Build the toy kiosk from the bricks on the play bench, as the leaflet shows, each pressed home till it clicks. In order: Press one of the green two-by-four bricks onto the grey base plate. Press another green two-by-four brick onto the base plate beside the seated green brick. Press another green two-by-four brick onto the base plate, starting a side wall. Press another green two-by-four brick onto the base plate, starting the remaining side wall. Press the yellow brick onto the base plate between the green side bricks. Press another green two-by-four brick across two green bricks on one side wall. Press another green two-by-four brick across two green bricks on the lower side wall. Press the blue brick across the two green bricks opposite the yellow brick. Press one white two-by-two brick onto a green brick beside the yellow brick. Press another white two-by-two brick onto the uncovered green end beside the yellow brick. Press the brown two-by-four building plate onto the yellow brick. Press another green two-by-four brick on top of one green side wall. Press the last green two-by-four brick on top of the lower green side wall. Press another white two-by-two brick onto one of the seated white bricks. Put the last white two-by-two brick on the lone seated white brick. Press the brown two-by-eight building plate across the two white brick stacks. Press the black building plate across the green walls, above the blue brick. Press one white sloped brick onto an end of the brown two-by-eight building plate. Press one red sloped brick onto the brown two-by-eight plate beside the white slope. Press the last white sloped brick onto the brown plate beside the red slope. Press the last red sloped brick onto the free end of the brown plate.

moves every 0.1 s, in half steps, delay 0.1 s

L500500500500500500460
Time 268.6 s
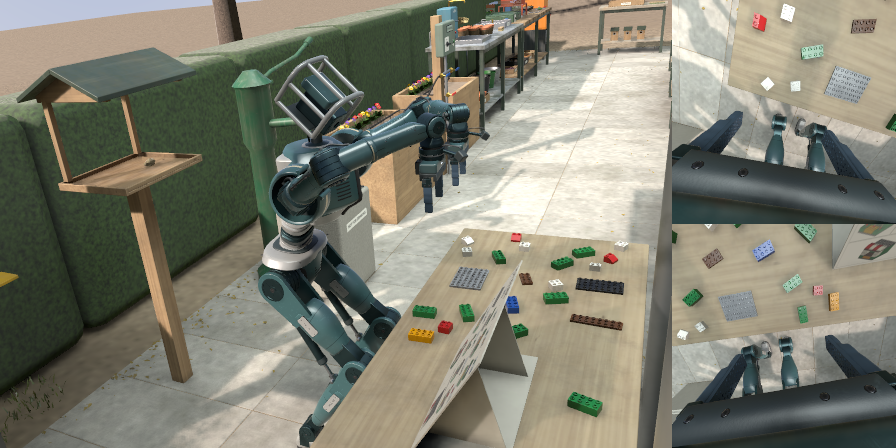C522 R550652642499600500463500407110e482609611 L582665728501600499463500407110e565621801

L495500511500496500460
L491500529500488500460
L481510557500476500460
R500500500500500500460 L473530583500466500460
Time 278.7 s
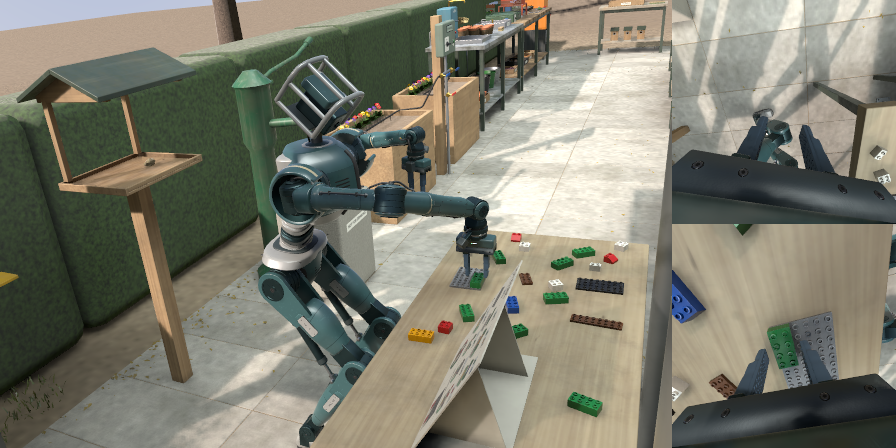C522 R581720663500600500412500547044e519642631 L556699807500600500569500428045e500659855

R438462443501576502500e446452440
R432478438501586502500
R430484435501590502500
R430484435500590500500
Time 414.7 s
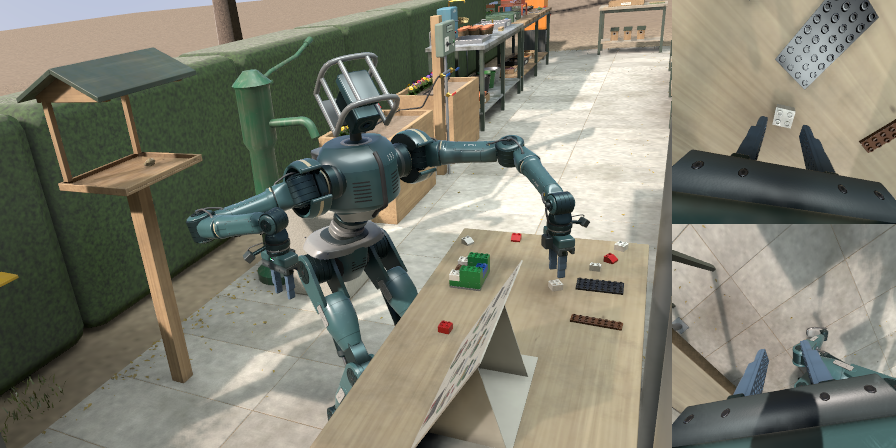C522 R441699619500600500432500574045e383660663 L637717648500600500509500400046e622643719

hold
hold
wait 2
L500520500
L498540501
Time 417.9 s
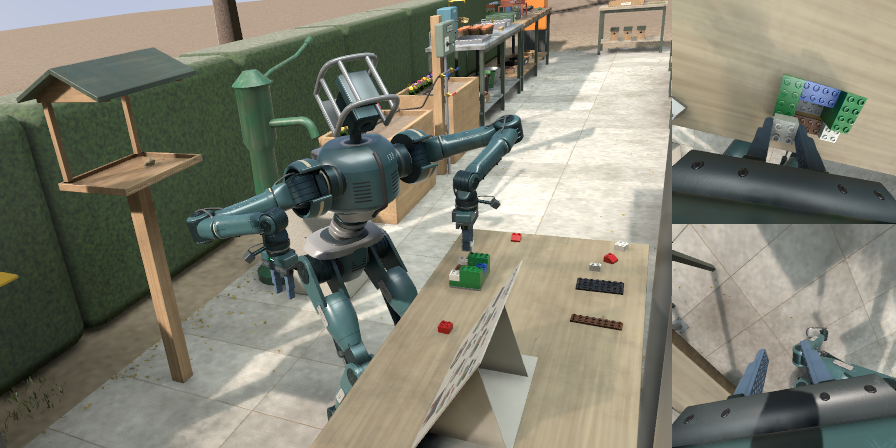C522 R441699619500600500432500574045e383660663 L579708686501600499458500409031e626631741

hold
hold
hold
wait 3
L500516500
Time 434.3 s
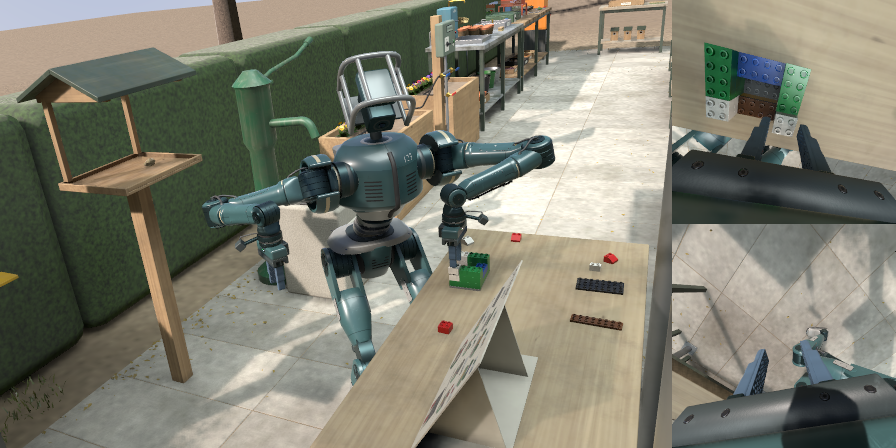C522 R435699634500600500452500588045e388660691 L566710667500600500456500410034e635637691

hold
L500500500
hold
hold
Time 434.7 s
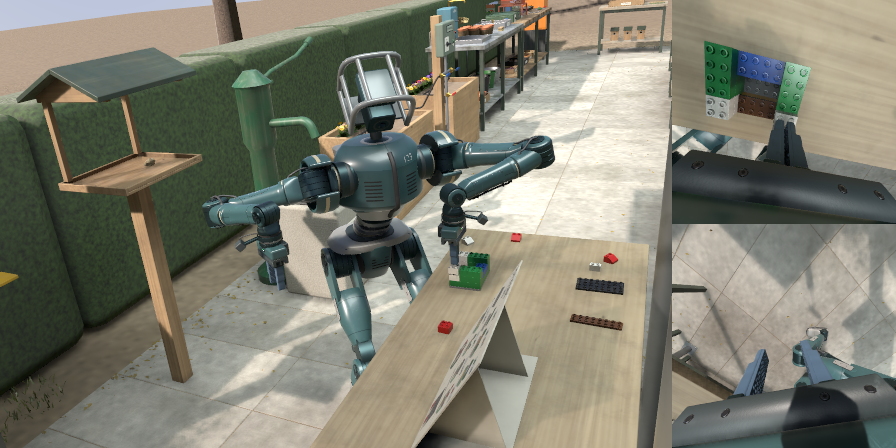C522 R435699634500600500452500588045e388660691 L566710666500600500456500410000e635637690

L500502500
L500508500
L500516500
L500522500
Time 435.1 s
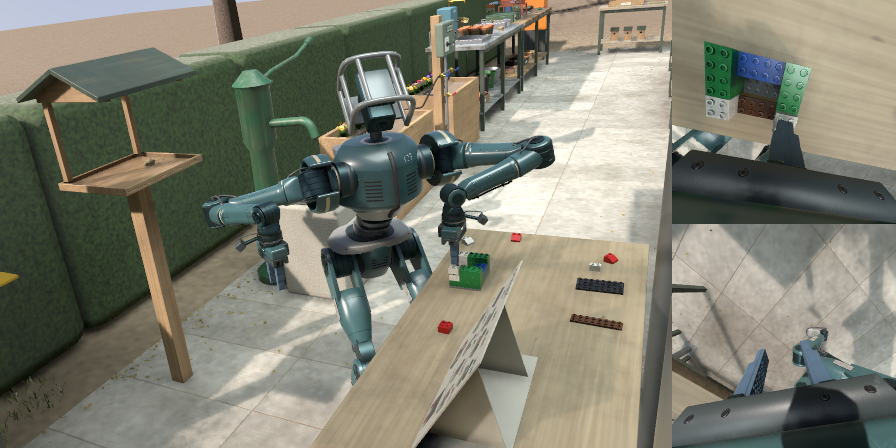C522 R435699634500600500452500588045e388660691 L566711666500600500456500410000e635637690

L500526500e495510493
L501534502e495514493
L501540502e498518494
hold
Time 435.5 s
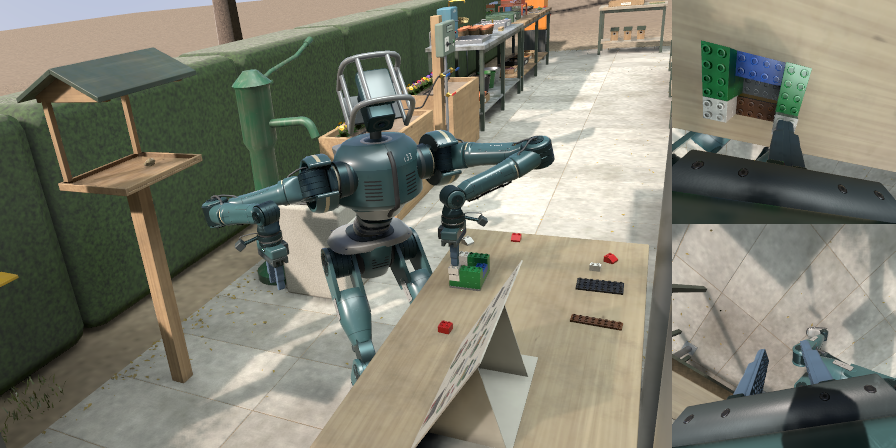C522 R435699635500600500452500588045e388660691 L566712666501600499456499410000e635637690

hold
hold
hold
L500516500
L500496500
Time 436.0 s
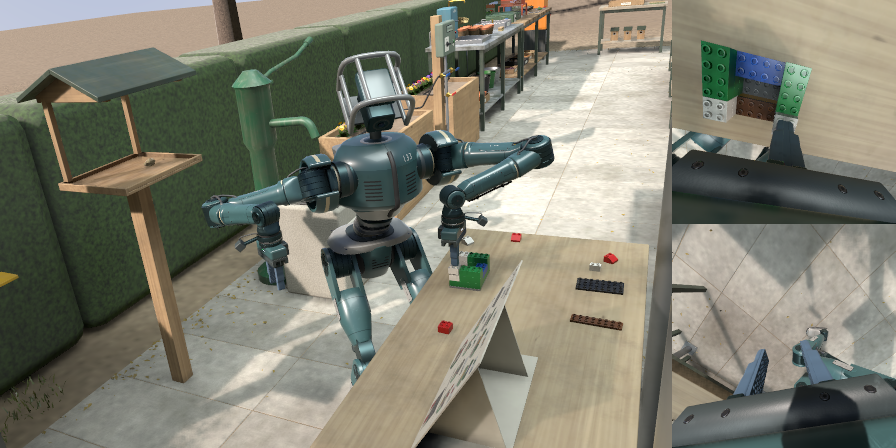C522 R435700635500600500452500588045e388660691 L566712666501600499456499410000e635637690

L500490500
L500488500
hold
L500502500
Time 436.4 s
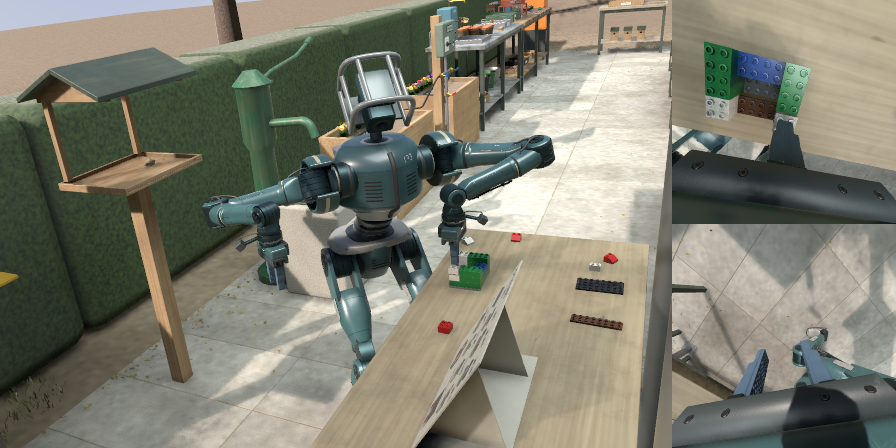C522 R435699634500600500452500588045e388661691 L566710666500600500456500410000e635636690

L500510500
L500516500
L500524500
L500530500
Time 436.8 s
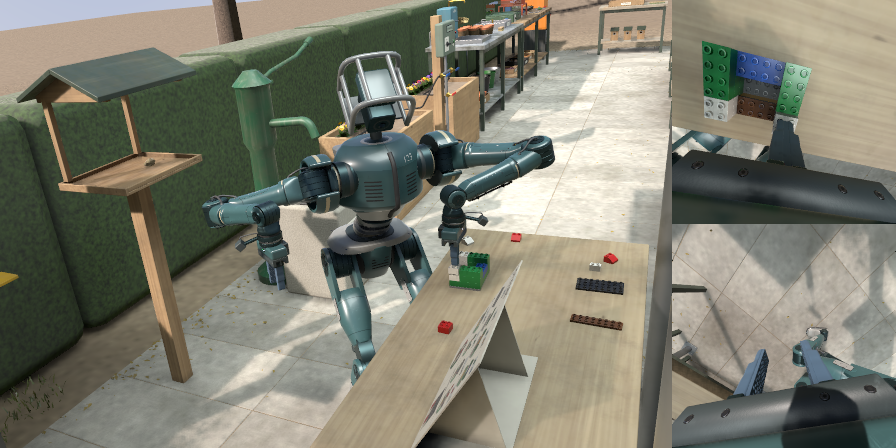C522 R435699634500600500452500588045e388660691 L566712666500600500456500410000e635637690

L501540502
L501546502
L500502497500500500510
L500502497500500500505
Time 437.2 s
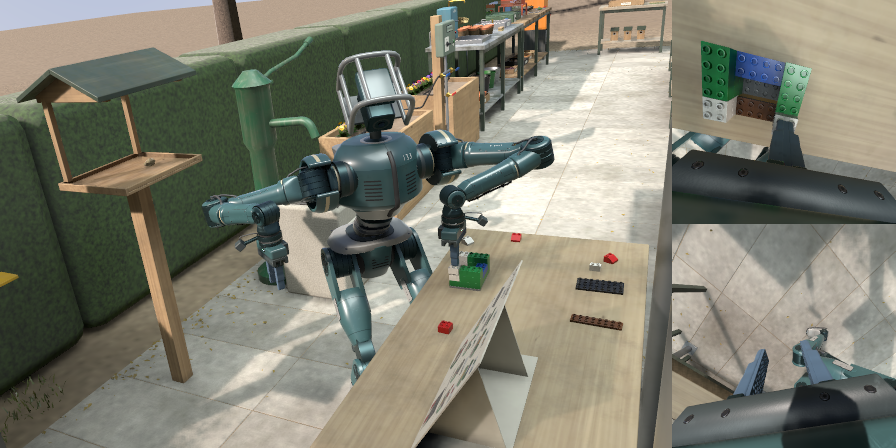C522 R435699635500600500452500588045e388660691 L566712666501600499456499410000e635637690

hold
hold
L501502502
hold
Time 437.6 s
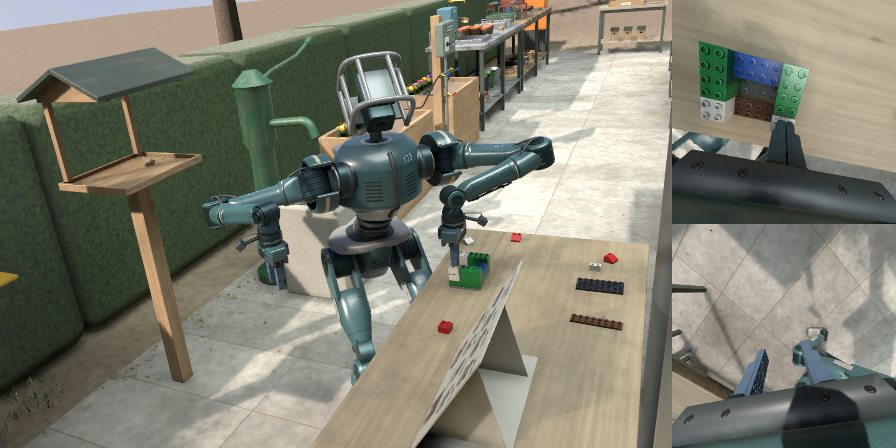C522 R435699634500600500452500588045e388660691 L566712666501600499456499410000e635637690

L501500502503500500500
L501494502504500502540
L514488495503498500540
L534482489500498500540
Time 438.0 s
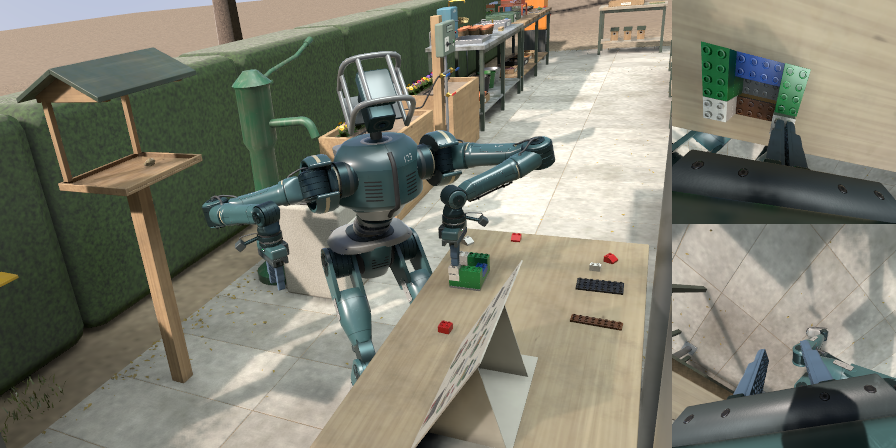C522 R435699634500600500452500588045e388660691 L567711666500600501456500410007e635637690

L565488478500496500534
L599500467500494500500
L621510464500494500500e540508582
L633512463500494500500e532508577
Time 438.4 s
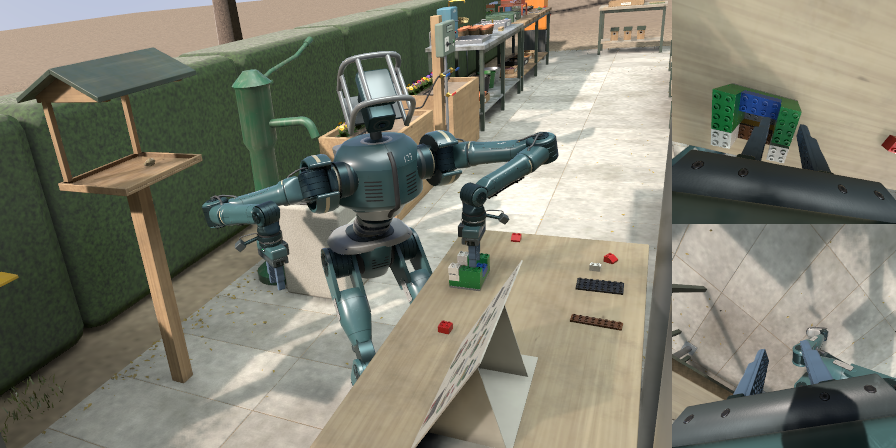C522 R435699634500600500452500588045e388660691 L580709661500600500459500409038e641637701

L638512467500494500500e523512567
L639512471500494500500e517512559
L639512475500494500500e512508548
L640510477499494498500
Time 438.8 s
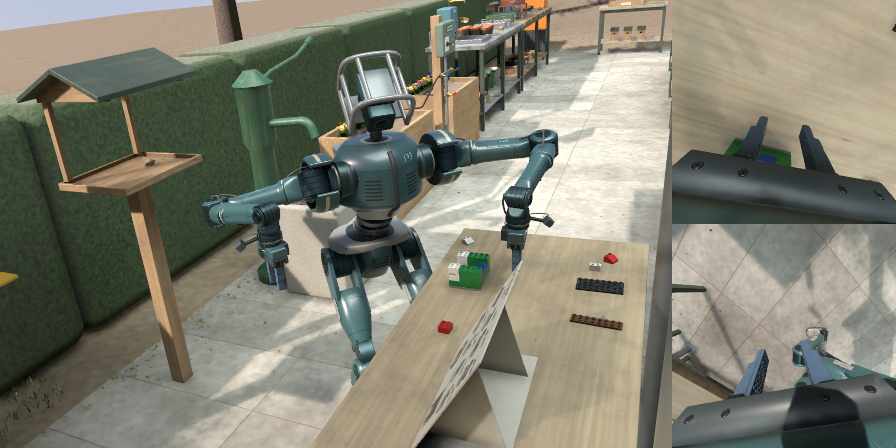C522 R435699634500600500452500588045e388660691 L613712653499600501464500407045e647640717

L641510482499494498500
L642512486500494497500
L641512489500494497500
L639510493500494500500
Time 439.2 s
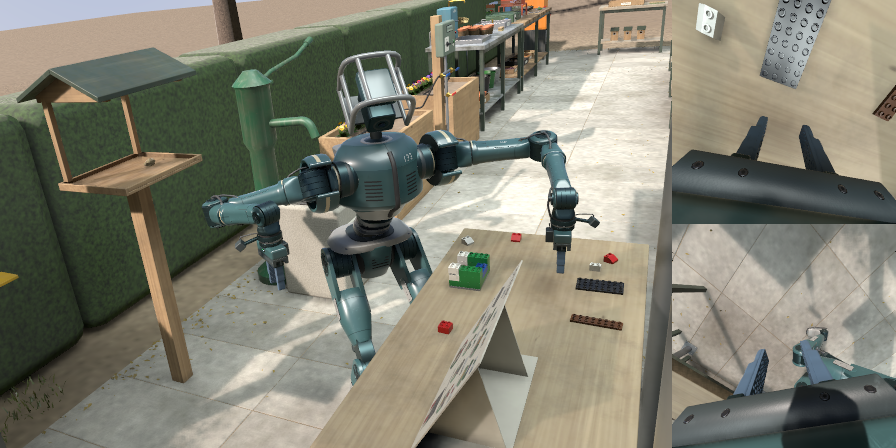C522 R435699634500600500452500588045e388660691 L644714649499600501468500405045e649642722

L634510499500494500500
L622508500499494498500e495504472
L598506500
L568504499499498498500
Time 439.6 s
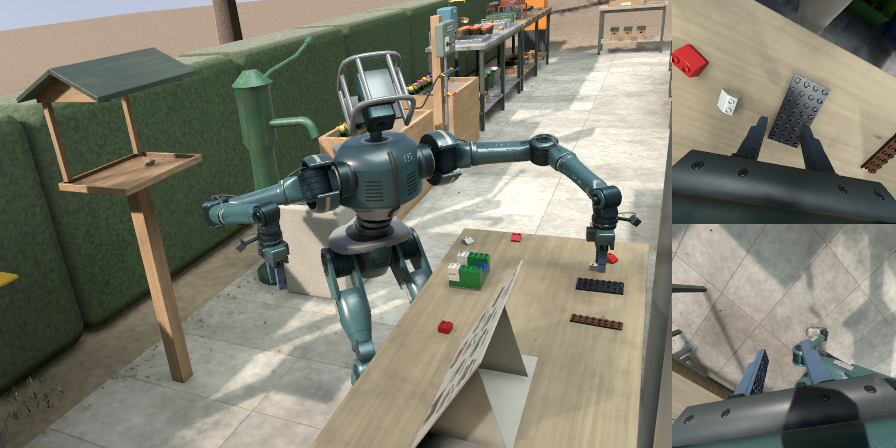C522 R435699634500600500452500588045e388660691 L672716649499600501473500404045e648644719

L539504500
hold
L502500499
hold
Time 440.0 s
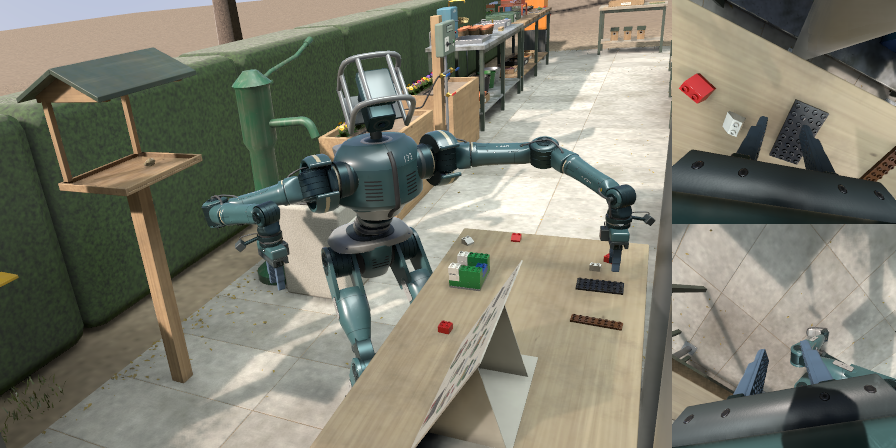C522 R435699634500600500452500588045e388660691 L679717650499600500473500404045e647645715

hold
B502498494
B506493480
B510488464
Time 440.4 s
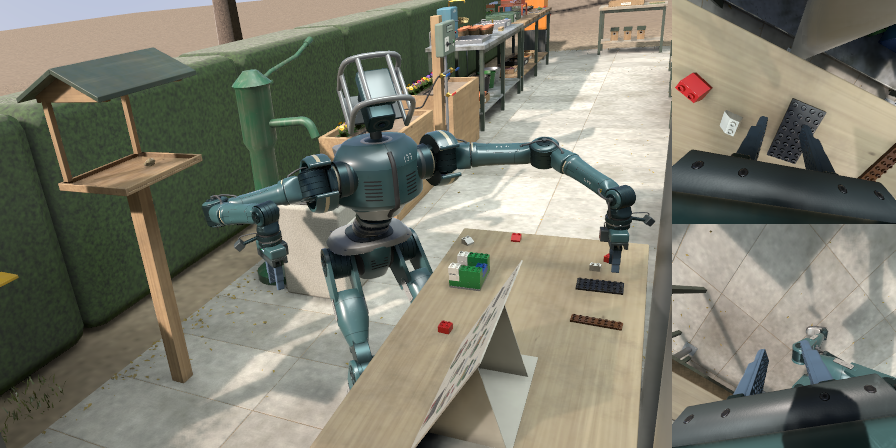C522 R433699635500600500453500588045e388660692 L678717647499600500472500404045e647645714

B511486458
B510489464
B505494480
B504496487
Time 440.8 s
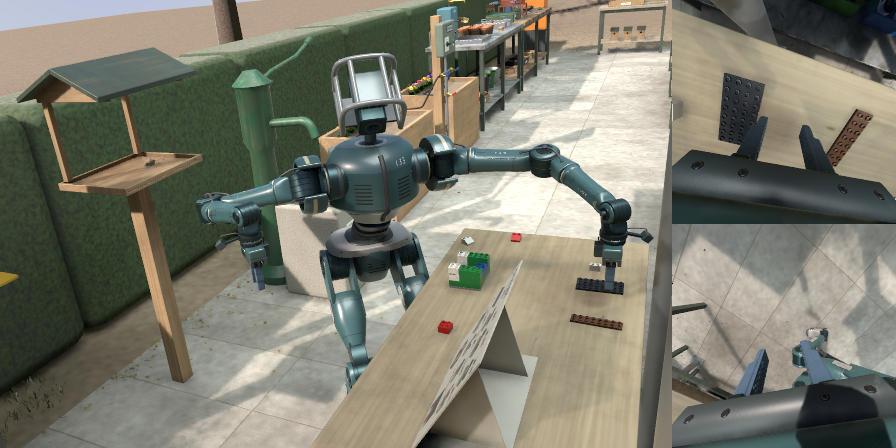C522 R420700638500600500463500593045e381660700 L664716623500600500462500408045e641645694

B507493478
B511489463
B513488458
B511490467
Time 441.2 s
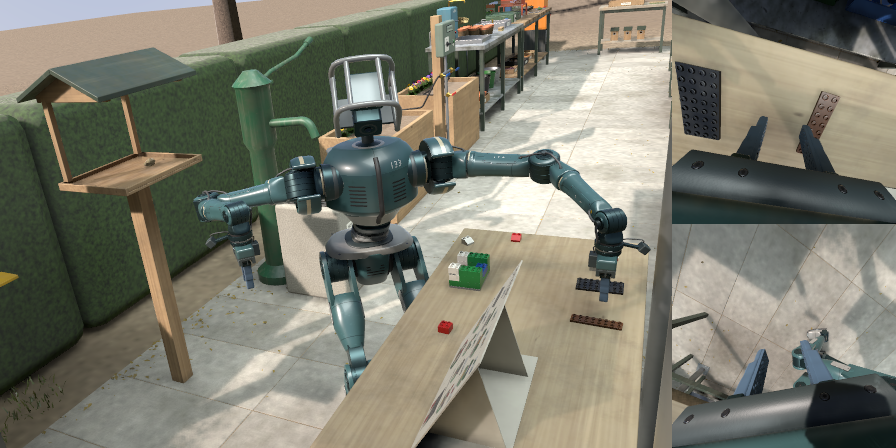C522 R411699641500600500471500596045e378660705 L654717607499600500454500411045e637645681

B505496484
hold
hold
hold
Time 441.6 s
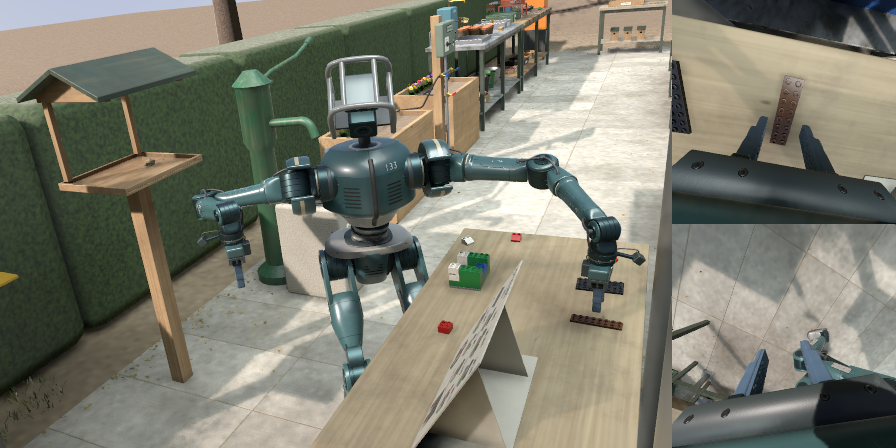C522 R407699644500600500475500597045e376660710 L648717598500600500451500413045e632645670

hold
hold
hold
L498498497
L494498495
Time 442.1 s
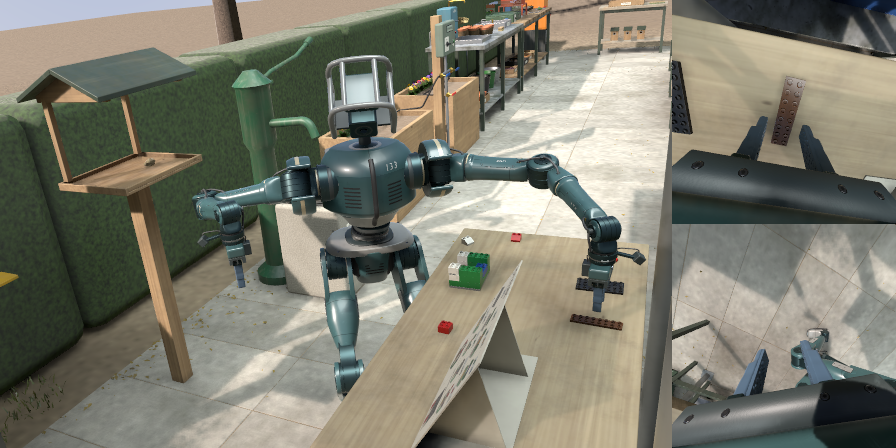C522 R407699644500600500475500597045e376660710 L648717599499600500451500413045e633645670

L495506496499502498500
L496516498
L500514500500500500500
hold
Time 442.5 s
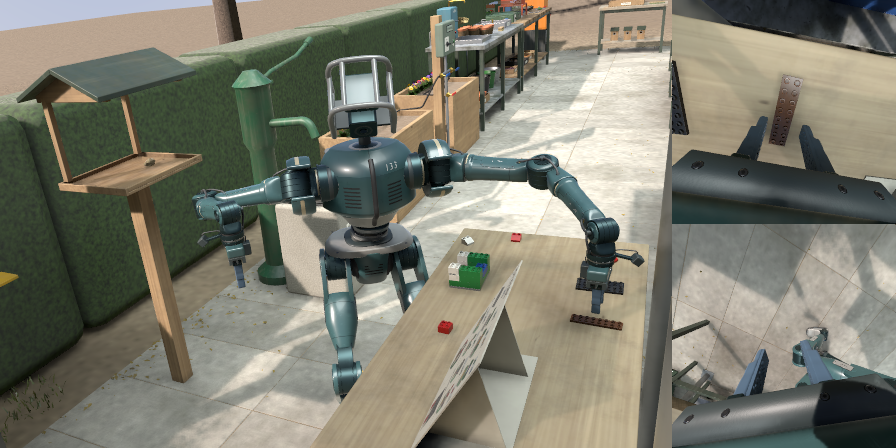C522 R407699644500600500475500597045e376660710 L647717598500600500450500414045e632646670

hold
hold
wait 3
L500520500
L500538500
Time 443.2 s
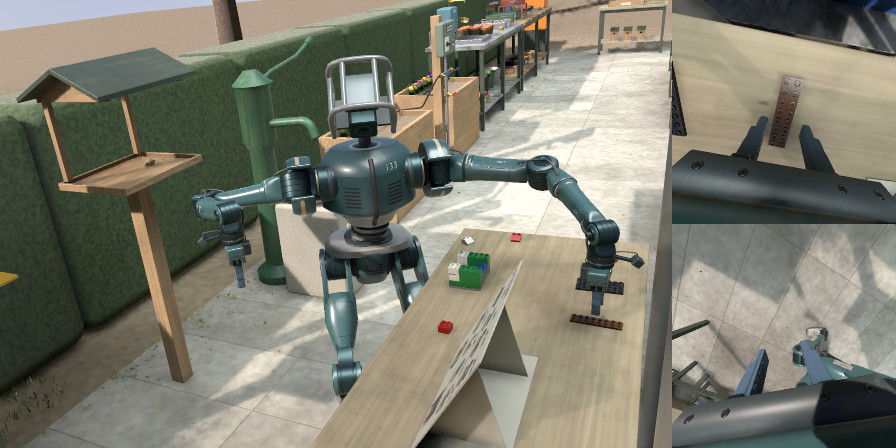C522 R407699644500600500475500597045e376660710 L647719598500600500450500413045e632646669

L500542500
L500534500
L500524500
L500516500
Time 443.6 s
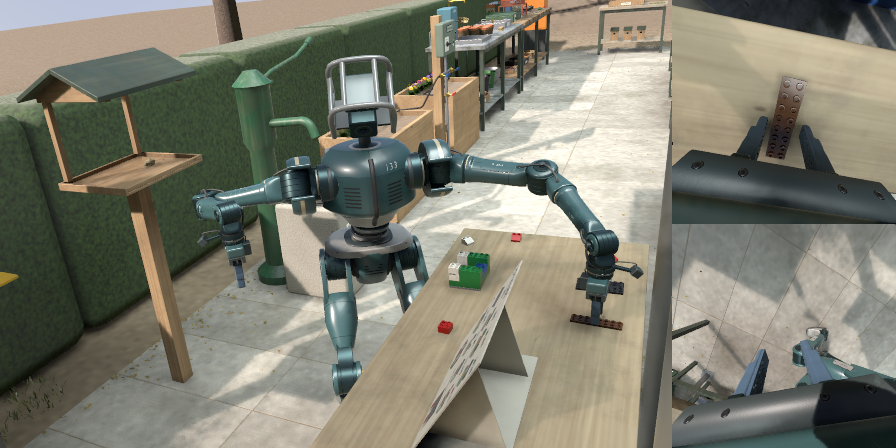C522 R407699644500600500475500597045e376660710 L647727598500600500450500413045e631649668

L500510500
L500504500500500500460
L500500500500500500460
L500500500500502500460
